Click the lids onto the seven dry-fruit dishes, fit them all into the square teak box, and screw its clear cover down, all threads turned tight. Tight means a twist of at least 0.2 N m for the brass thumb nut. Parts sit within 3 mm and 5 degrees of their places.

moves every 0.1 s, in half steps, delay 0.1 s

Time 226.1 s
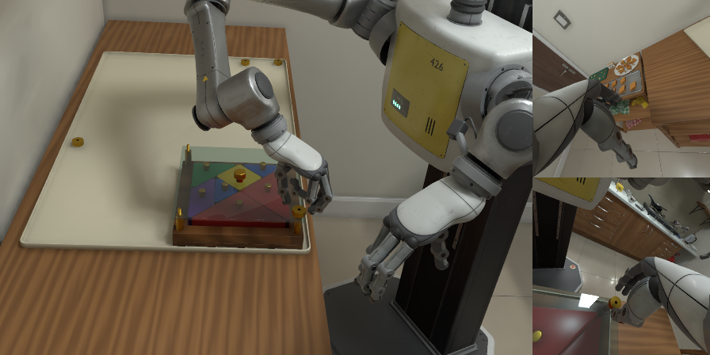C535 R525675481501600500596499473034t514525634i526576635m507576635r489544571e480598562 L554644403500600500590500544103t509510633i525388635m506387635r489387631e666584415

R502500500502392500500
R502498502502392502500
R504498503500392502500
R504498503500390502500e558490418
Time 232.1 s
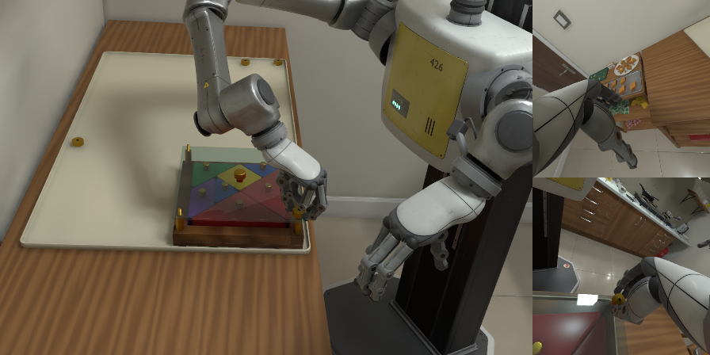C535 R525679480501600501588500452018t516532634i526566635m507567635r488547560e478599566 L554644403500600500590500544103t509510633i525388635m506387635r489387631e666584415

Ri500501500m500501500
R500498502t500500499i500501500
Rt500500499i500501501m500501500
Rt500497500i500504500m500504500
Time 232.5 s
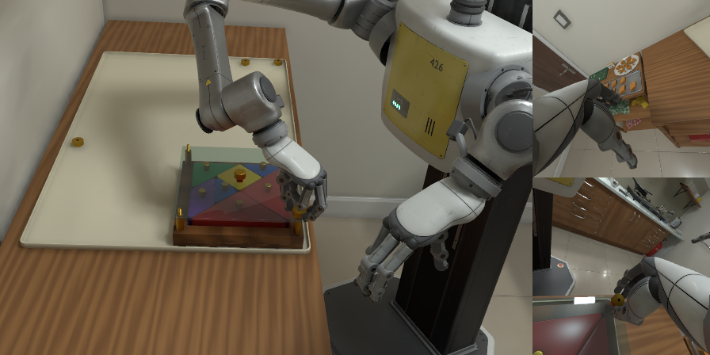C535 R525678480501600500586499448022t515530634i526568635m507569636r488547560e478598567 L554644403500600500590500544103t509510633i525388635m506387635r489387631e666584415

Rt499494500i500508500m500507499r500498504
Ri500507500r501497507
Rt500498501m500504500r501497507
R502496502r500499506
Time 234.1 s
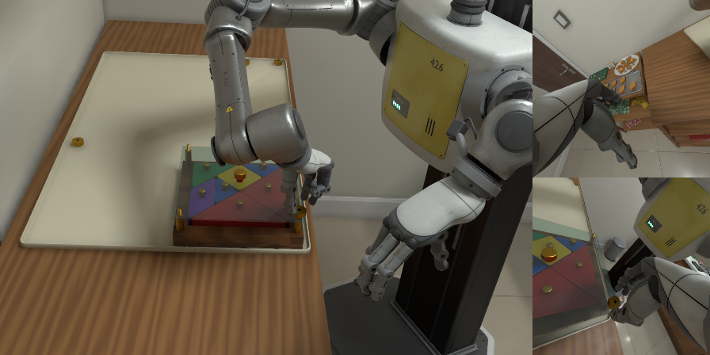C535 R526675480501600500556499583034t514525635i526575635m507576635r489543571e492604537 L554644403500600500590500544103t509510633i525388635m506387635r489387631e666584415

R502498502500392502500e559450451
R501498504501392504500
R501498504501392504500e544446477
R500498502500392502500
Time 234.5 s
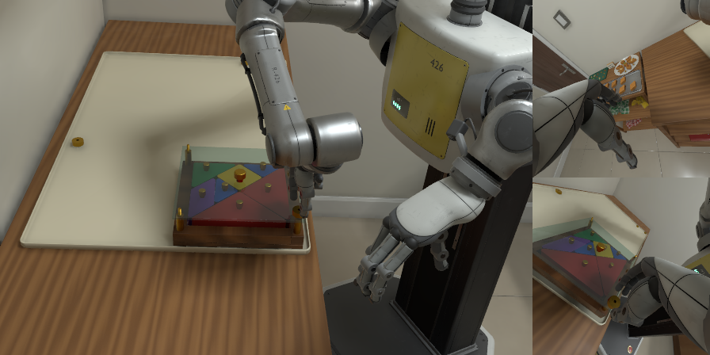C535 R526675481500600501478500597034t514525635i526575635m507576635r489543571e502596527 L554644403500600500590500544103t509510633i525388635m506387635r489387631e666584415

R500498502500392502500
R500498502500390502500
R500498502500390500500
R501498504500392500500
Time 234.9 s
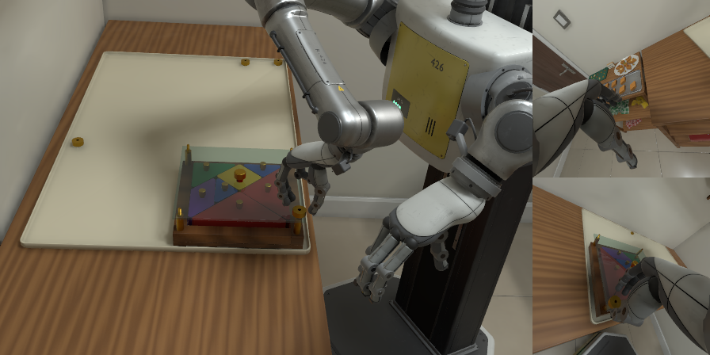C535 R525675480500600501413499549034t514525635i526575635m507576635r489543571e506586528 L554644403500600500590500544103t509510633i525388635m506387635r489387631e666584415

R501496504498394500500
R501496504498394500500e460482560
R502498502498394500500
R500500502498394500500
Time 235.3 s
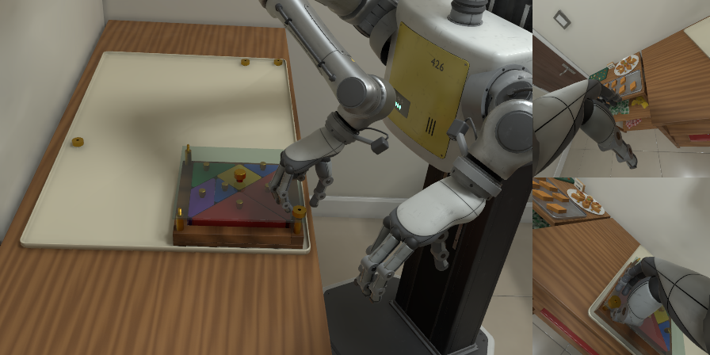C535 R526675480500600500405500470034t514525635i526575635m507576635r489543571e500579539 L554644403500600500590500544103t509510633i525388635m506387635r489387631e666584415

R499498504500392500500
R501498504500396500500e448506595
R499498504498414498500
R499502504498436498500t501504500i500499501m500498500
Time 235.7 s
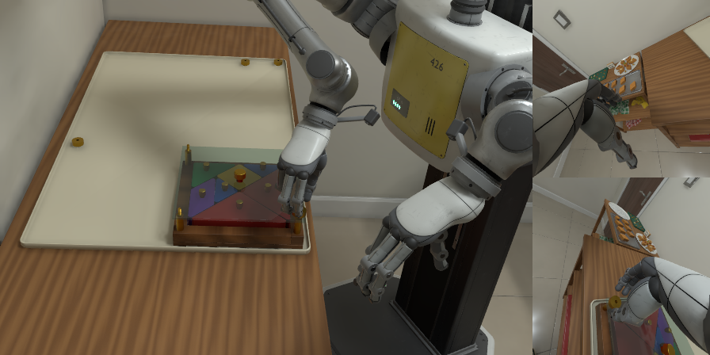C535 R526675481499600500454500411034t514525635i526575635m507576635r489543571e490579557 L554644403500600500590500544103t509510633i525388635m506387635r489387631e666584415

R500514502498466498500t501506500i500496501m500495500
R500524502498490498500t501506500m500495500
R500516500t501505500i500493500m500495500
R502506502t500501500i499498500m500499500
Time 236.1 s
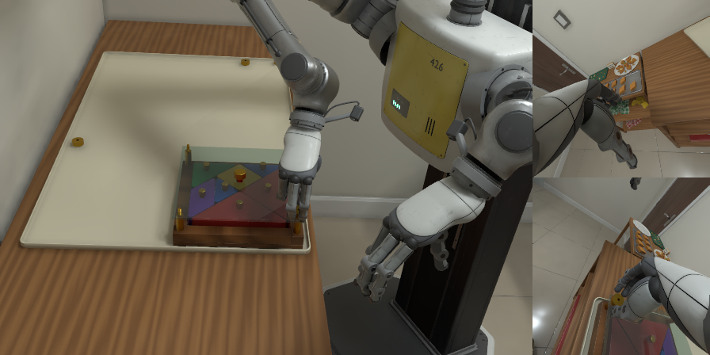C535 R525678480499600500475499403025t515531635i526572636m507571635r489543571e485582564 L554644403500600500590500544103t509510633i525388635m506387635r489387631e666584415

Rt501510497i499495498m500496498r500500499
Rt502519494i498492497m499492497r500500497
Rt501513496i499494498m499495498
R500496500500506500500t501515495i499493498m499495498r500500497
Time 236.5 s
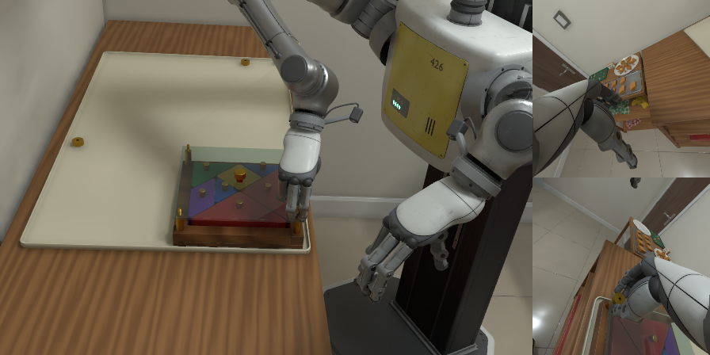C535 R525679481500600499475499403019t516533634i525569635m507568634r489543569e485583564 L554644403500600500590500544103t509510633i525388635m506387635r489387631e666584415

R500496500500528500500t501519493i499491497m500493497r500500497e510496477
R502498502500554500500t502522492i499490497m500492497r500500497
R502498500500578500500t502524491i498488496m500492496r500500497
R502498500500594500500t502524491m500491496r500501497e540500415
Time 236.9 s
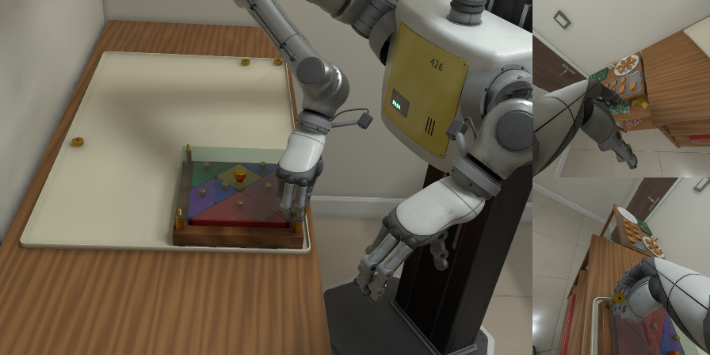C535 R525679481500600500449500414018t516534633i526568635m506568634r489543566e487583559 L554644403500600500590500544103t509510633i525388635m506387635r489387631e666584415

R502498500500602502500t502526491i498487496m500490497r500501497
R502496500502602502500t502525491m500491497r500501497
R500496502502602502500t501524491r500501498
R500498502500602502500t501522493i498489497m500492497r500501498
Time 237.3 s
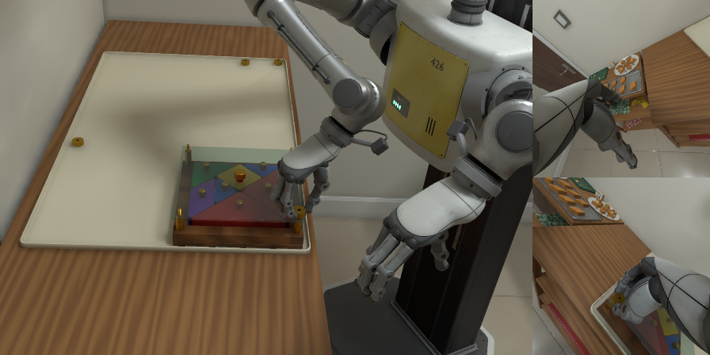C535 R526679480500600500404500472017t516534634i526568635m507567634r489545562e495585541 L554644403500600500590500544103t509510633i525388635m506387635r489387631e666584415

R502498502500604502500t501519494i498490497m500494498r500501499
R502498502502604500500t500517495i499491498m500495498r500502499e528532452
R499498504502602500500t500515495i499493498m499495498e531514460
R501498504500602500500t500513496m499496498e523516469
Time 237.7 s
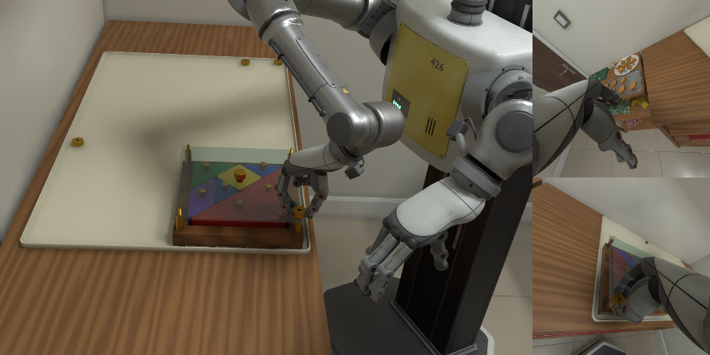C535 R526679480500600500412500548018t516533634i526568635m507567635r489546560e502591529 L554644403500600500590500544103t509510633i525388635m506387635r489387631e666584414

R501498504500602500500t500512497i499494498m500497499e518512479
R499498504500600500500t500511497i499494498
R501498504500600500500t500513496e486532500
R501498504500600500500t500513496
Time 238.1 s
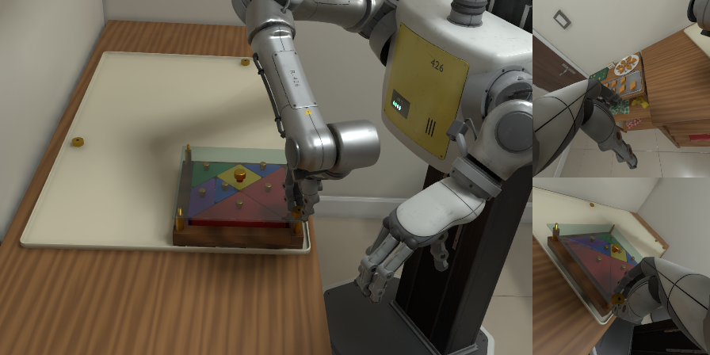C535 R525679480499600500470499595019t516533634i526568635m507568635r489547560e505594525 L554644403500600500590500544103t509510633i525388635m506387635r489387631e666584415

R501498504500600500500t500513496
R501498506498602498500t500513496
R501498506498602498500t500514496i498493498
R501498504500600498500t500515496
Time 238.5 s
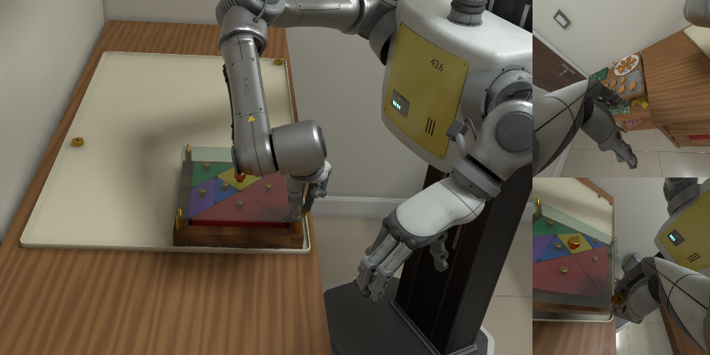C535 R525679480500600501545500589019t516533634i526568635m507567635r489547560e498600530 L554644403500600500590500544103t509510633i525388635m506387635r489387631e666583415

R501498504500600500500t500515495m500496498
R501498504498600500500t500515495
R503498507496600499500t500515496
R503498507498602500500t500516496
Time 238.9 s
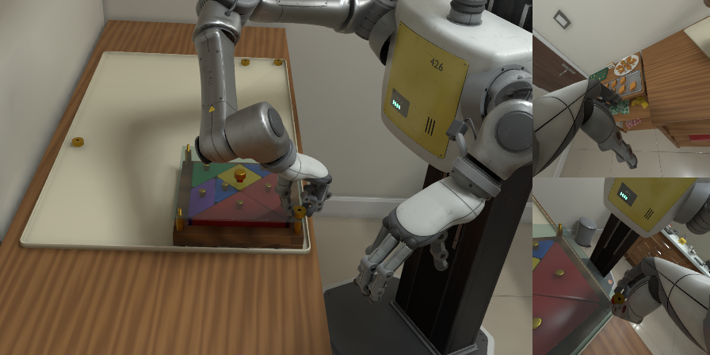C535 R525679480500600501594500533018t516533634i525568635m507567634r489547560e487603544 L554644403500600500590500544103t509510633i525388635m506387635r489387631e666583415

R503498505498602498500t500518494i499492497m499495498
R503498505496596497500t500518494
R503498505496582499500t500517495m500496499
R503498505498562500500t500512497i499495499m500497499
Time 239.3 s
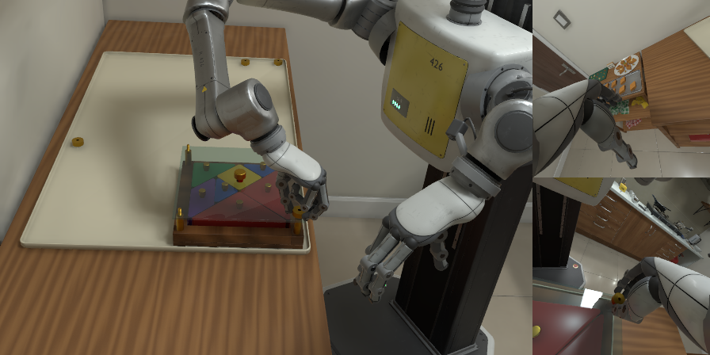C535 R525679480500600501592500461018t516533634i526568635m506567634r489547560e480599562 L554644403500600500590500544103t509510633i525388635m506387635r489387631e666583415

R504496503498534500500t500503500i500498500m500499500
Rt500499500i500501500m500500499
Rm500501500
Ri500501500
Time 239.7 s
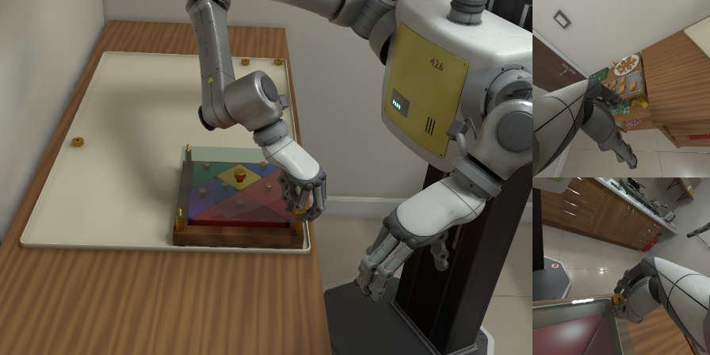C535 R525679480501600500581500442021t515531635i526568635m507568634r489547560e479594567 L554644403500600500590500544103t509510633i525388635m506387635r489387631e666583415

Rt500500499i500501500m500502500
Rt500498500i500504500m500504500
Rt499494499i500506500m500506500r500498504
Rt499494500i500506500m500506501r500499505
Rt499497500r500499506
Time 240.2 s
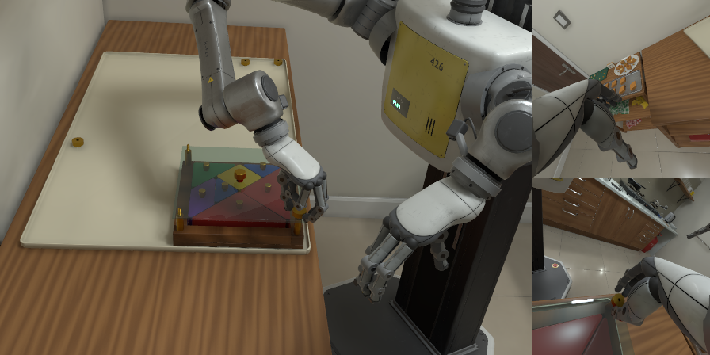C535 R525679480501600500582499442030t515527634i526573635m507573634r489546562e479594567 L554644403500600500590500544103t509510633i525388635m506387635r489387631e666583415

R501496504r500499506
R501486504
R501474504500496500500r500498504
R502478502500476500500m500501500
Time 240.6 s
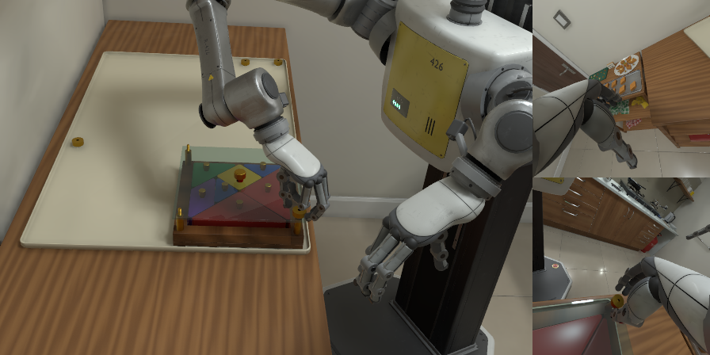C535 R526677481501600500582499443034t514525634i526576635m507575635r489545569e480594568 L554644403500600500590500544103t509510633i525388635m506387635r489387631e666583415

R500490502500450500500r500499502
R500498502500422500500
R500500500500402500500
R502498500500392500500
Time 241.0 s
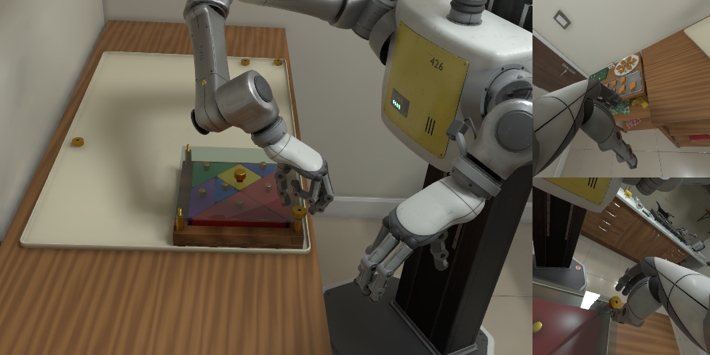C535 R525675481501600500599499484035t514525634i526576635m507576635r489543571e480598562 L554644403500600500590500544103t509510633i525388635m506387635r489387631e666583415

R504498501500392500500
R504498503502392502500
R502498502502392502500e557496412
R502498502502392502500
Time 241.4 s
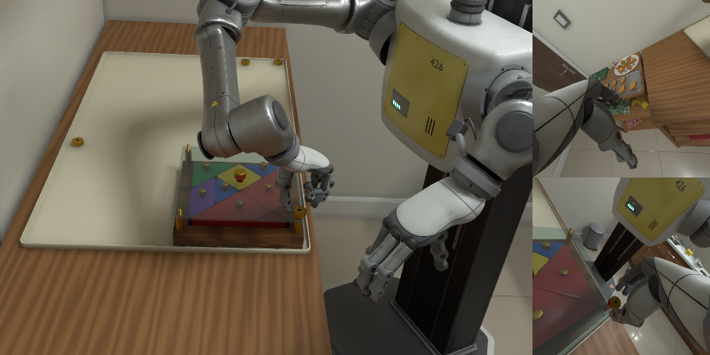C535 R525675481501600500579499561035t514525634i526576635m507576635r489543571e487603543 L554644403500600500590500544103t509510633i525388635m506387635r489387631e666583415

R502498502502392502500
R502498502500390502500
R502498502500390502500e552462456
R502498502499392504500e556436467
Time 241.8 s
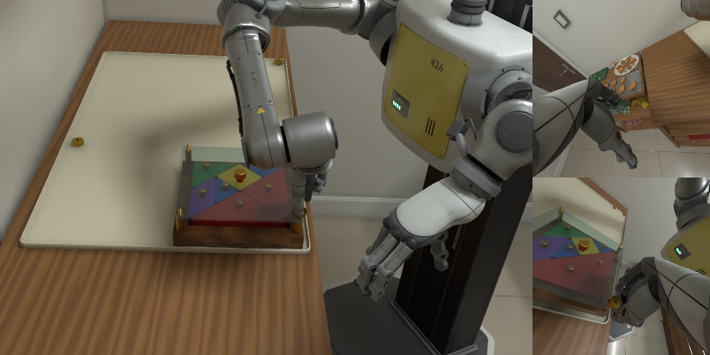C535 R525675480501600500510500600035t514525634i526576635m507576635r489543571e498600530 L554644403500600500590500544103t509510633i525388635m506387635r489387631e666584415

R503498505499392504500
R501498504502392502500
R500498502502392502500e519454505
R500498502500392502500
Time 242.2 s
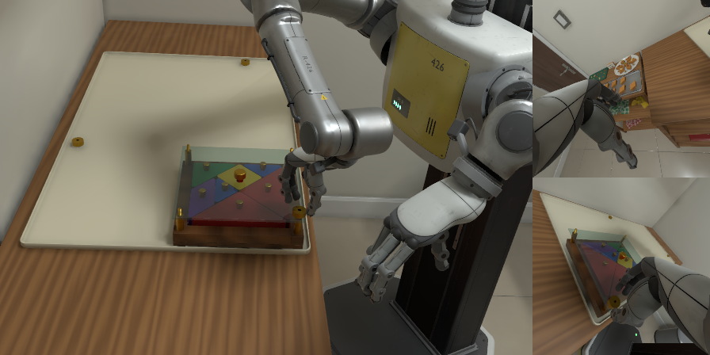C535 R525675481500600501434500575035t514525634i526576635m507576635r489543571e506588526 L554644403500600500590500544103t509510633i525388635m506387635r489387631e666584415

R502496502498392500500
R501496504500394500500
R501498504500394500500e465482551
R502498502500394500500
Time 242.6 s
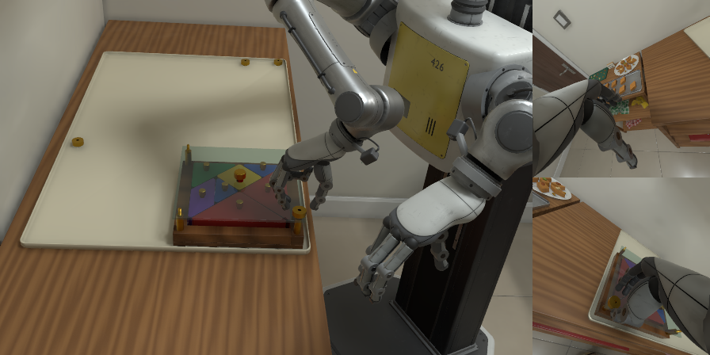C535 R525675481499600501400499502035t514525634i526576635m507576635r489543571e505579533 L554644403500600500590500544103t509510633i525388635m506387635r489387631e666584415

R500498502498394500500
R501498504498392500500
R501498504498392498500
R499498504500394498500e450508595
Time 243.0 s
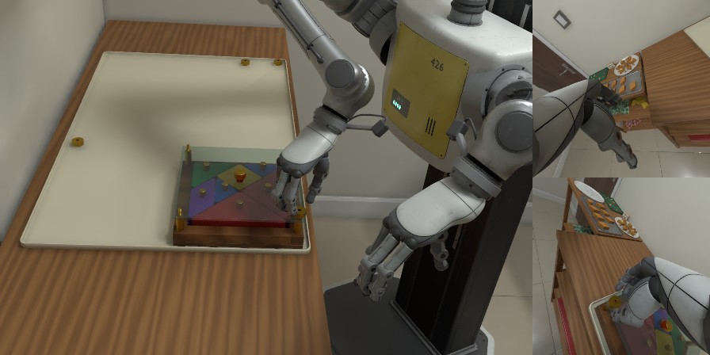C535 R526675481499600500430499428035t514525634i526576635m507576635r489543571e495577549 L554644403500600500590500544103t509510633i525388635m506387635r489387631e666584415

R499500504500396498500
R501500504498410498500e474506563
R500500502499430496500t500501500m500499500
R498510500499460496500t501505500i500496500m500496500
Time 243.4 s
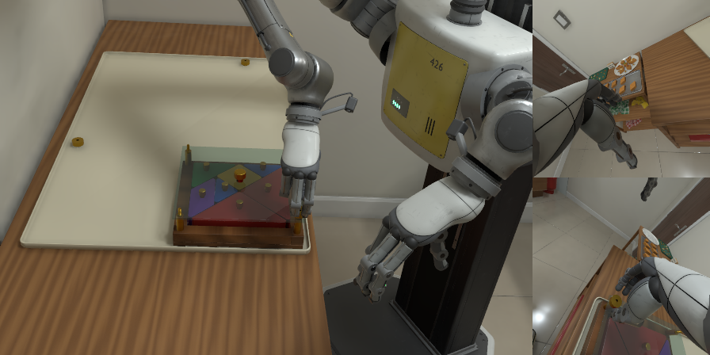C535 R526675481498600501496500400035t514525634i526576635m507576635r489543571e487577566 L554644403500600500590500544103t509510633i525388635m506387635r489387631e666584415

R496522497
R500518502t501504500m500496500
R502506502t501504500i500496500m500496500
R502500502498500500500i500496500m500496500
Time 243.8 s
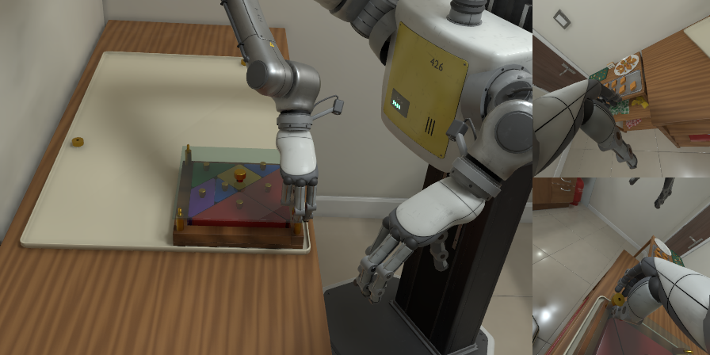C535 R525679481500600500507500400026t515530634i526572635m507572635r489543571e485580567 L554644403500600500590500544103t509510633i525388635m506387635r489387631e666583415

Rt500501500i500496500m500496500
Rt500503499i499500500m500499500
R502498502500504500500t501515495i499495498m500494497r500500498
R501500504502520500500t503527490i498489496m500489495r500500497
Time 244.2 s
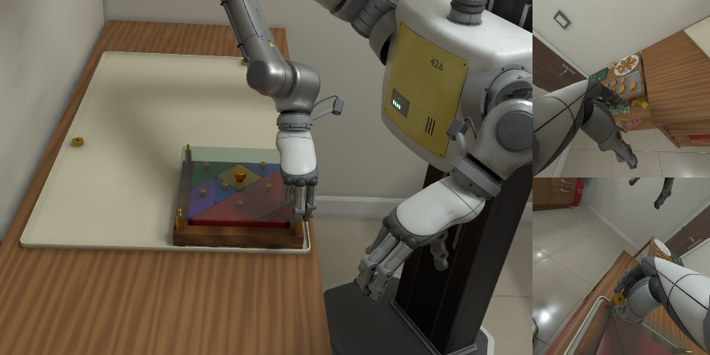C535 R525679481500600499507499400021t515531634i525569635m507569635r489543571e485581567 L554644403500600500590500544103t509510633i525388635m506387635r489387631e666583415

R502500502500540500500t503530488i498487495m499487494r500500497
R502498502500568500500t503531488i498485495m499485494r500500497
R502498500500592500500t503530488r500500497e520504438
R500498500500602502500t503529488r500500497
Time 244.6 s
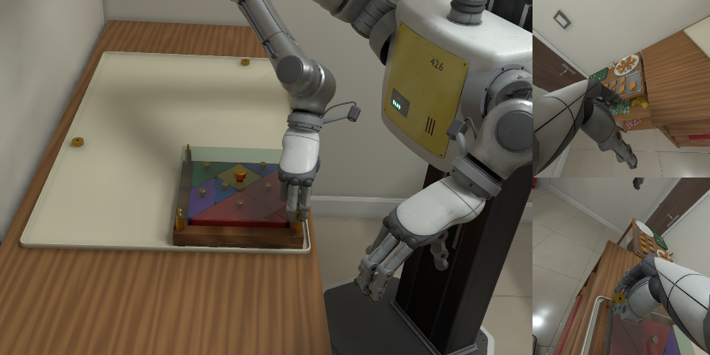C535 R526679481501600500469500405017t516534633i525568634m506568634r489543567e486581564 L554644403500600500590500544103t509510633i525388635m506387635r489387631e666583415

R500498500500604502500t502528489i498487496m500487494r500500497
R500498502500604502500t502525491i498490497m500489495r500501497
R500498502502604502500t502523492i498491497m500490496r500501497e553508411
R500498502502604502500t501520493i499492497m499491496r500501497
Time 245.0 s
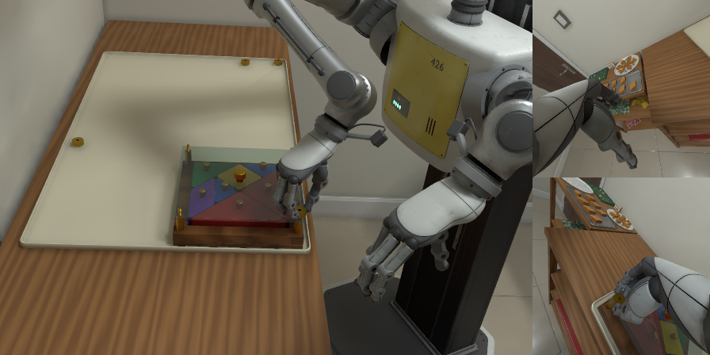C535 R526679480501600499411500454018t516533634i525567635m507568635r489544564e493583546 L554644403500600500590500544103t509510633i525388635m506387635r489387631e666584415

R499498504502604502500t501518494i499493498m499492497r500501498
R499498504502602502500t501517495i499494498m500493497
R499498504502604500500t501516495m500493497r500502499
R501500506502604500500t501517495e523528461
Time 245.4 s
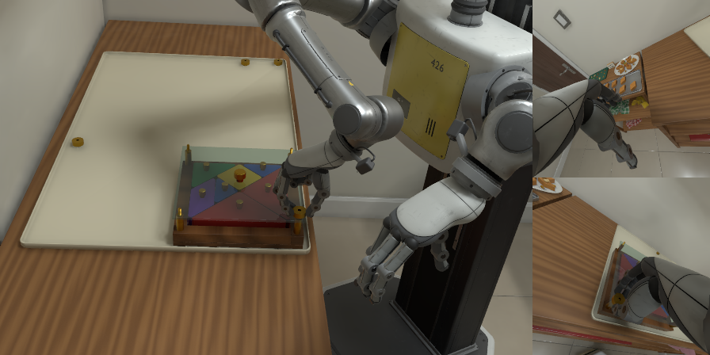C535 R526679480500600500404500529018t516533634i526567635m507568635r489545561e502587532 L554644403500600500590500544103t509510633i525388635m506387635r489387631e666584414

R501500506502602500500t501518495e523514469
R501498504500602500500t501520494i499493498m500492497
R501498504500604500500t501521493i499492498
R501498506500604500500t501520493
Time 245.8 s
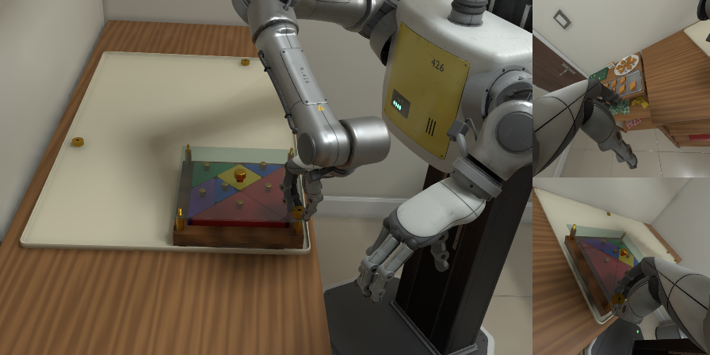C535 R526679480499600500453500588018t516533634i526568635m507568635r489547560e505593526 L554644403500600500590500544103t509510633i525388635m506387635r489387631e666584415

R501498504500602500500t501519494
R501498504500602498500t501518494i498493498
R501500504500602498500t501517495i498494498m499492497
R501500504498602498500t501516495m499493497e456520545
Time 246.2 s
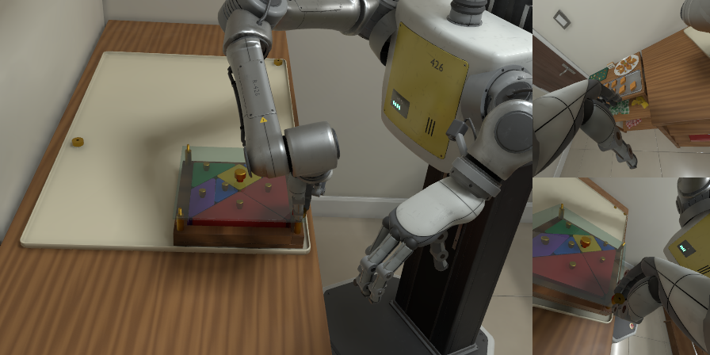C535 R525679480500600501529499596018t516533634i526567635m507568635r489547560e499602529 L554644403500600500590500544103t509510633i525388635m506387635r489387631e666584415

R501500504498602500500t501516495e450522559
R501500504498604500500t501516495i499494498
R501498504498604498500t501517495
R502498502498604498500t501519494i499493498m500492497
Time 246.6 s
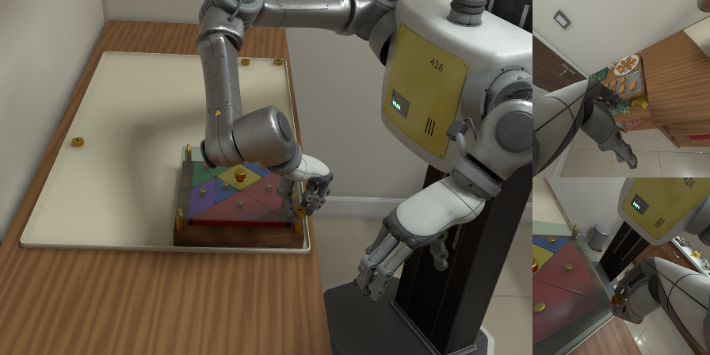C535 R525679481499600501588500548018t516533634i525567635m507568635r489547560e488606541 L554644403500600500590500544103t509510633i525388635m506387635r489387631e666584415

R502500502498602498500t501520494
R504498503498588498500t501521493i499491497m500490496
R502498502496568497500t501517495i499493498m499492497
R502498502496540499500t500506498i500498499m500497499
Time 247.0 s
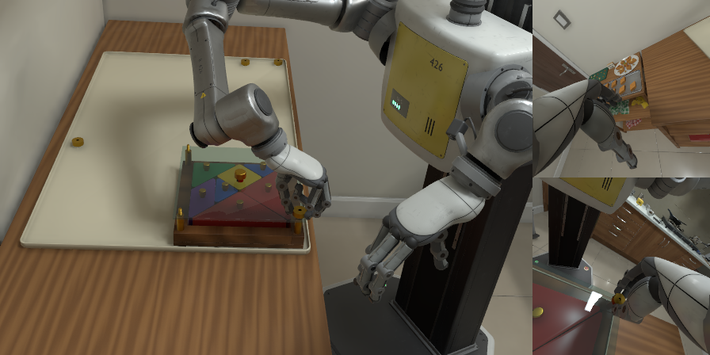C535 R525679481500600501598500481018t516533634i525567635m507568635r489547560e480604558 L554644403500600500590500544103t509510633i525388635m506387635r489387631e666584415

R502496502498514500500t500499500i500501500m499500500
Ri500501500m500501500
Ri500501500
Rt500500499i500502500m500501500
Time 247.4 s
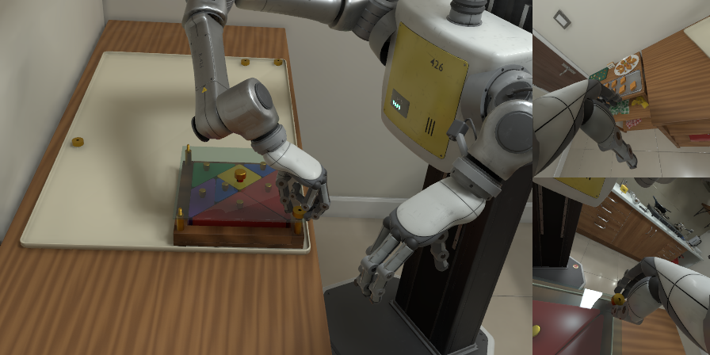C535 R525679481501600500595500470022t515530634i526568635m507569635r489547560e479602563 L554644403500600500590500544103t509510633i525388635m506387635r489387631e666584415

Rt500498500i499503500m500503500
Rt499495500i500506500m500506500r500499503
Rt499495500r500498506
Ri500504500m500504500r500497507
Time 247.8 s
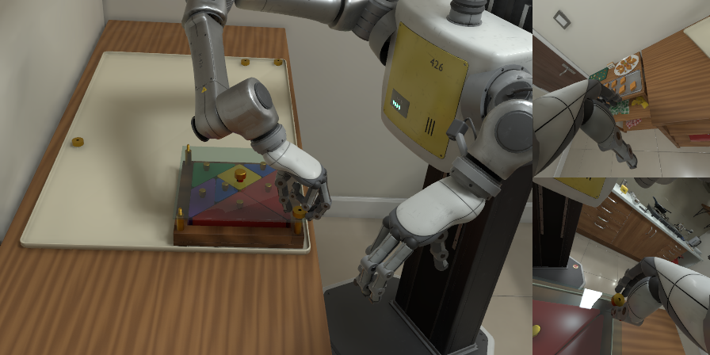C535 R525679481501600500595499470029t515528634i525573635m507573635r489546562e479602563 L554644403500600500590500544103t509510633i525388635m506387635r489387631e666584415

R502492502r500498507
R502482502r500499505
R502470502
R502460502
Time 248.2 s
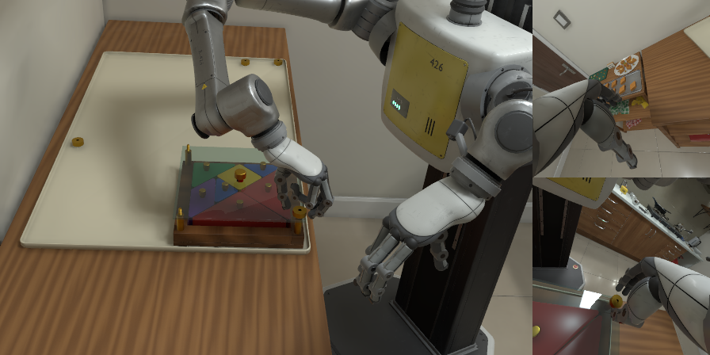C535 R526676481501600500595499470034t514525634i525575635m507576635r489543570e479601563 L554644403500600500590500544103t509510633i525388635m506387635r489387631e666584415

R499460504r500500501
R499470504
R502482502
hold
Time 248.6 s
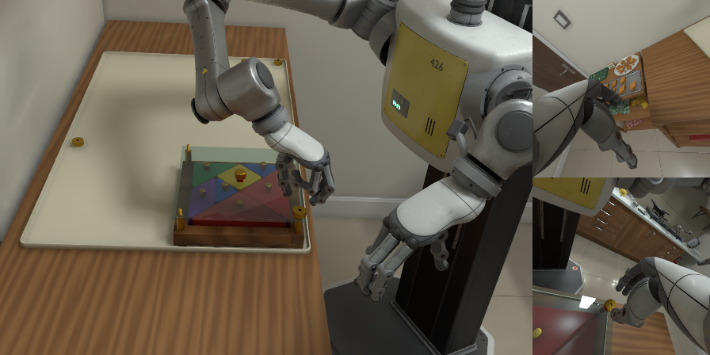C535 R525669481501600500595499470034t514525634i525575635m507576635r489543571e479597565 L554644403500600500590500544103t509510633i525388635m506387635r489387631e666584415

hold
hold
B499497495
B496489481
B493479463
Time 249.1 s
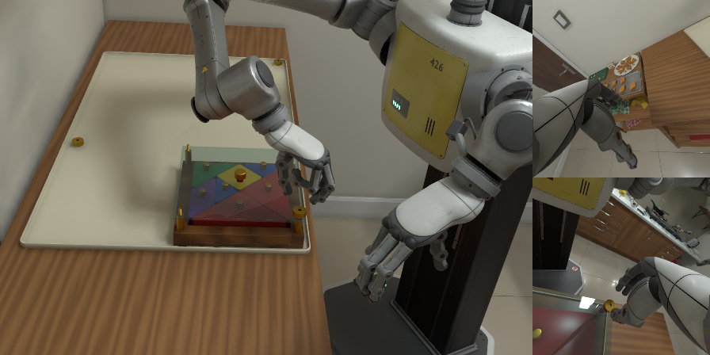C535 R525669481501600500595499469034t514525634i525575635m507576635r489543571e480597566 L553644403500600500590500543103t509510633i525388635m506387635r489387631e666584415

B490471450
B488468445
B489471450
B493479463
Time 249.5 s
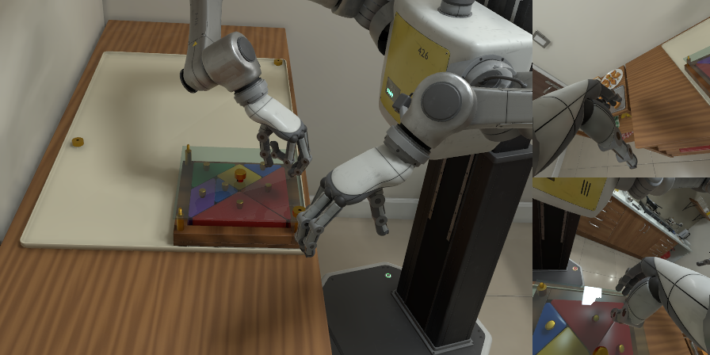C535 R515669507501600500590499457034t514525634i525576635m507576635r489543571e482597596 L532643426500600500595500530103t509510633i525388635m506387635r489387631e646584421

B497490482
hold
hold
hold
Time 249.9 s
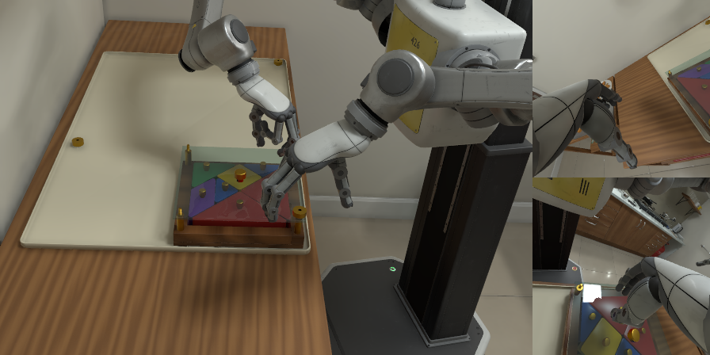C535 R512669520501600499587499450034t514525634i525576635m507576635r489543571e485597611 L524644438500600500597500524103t509510633i525388635m506387635r489387631e636584425

hold
hold
hold
hold
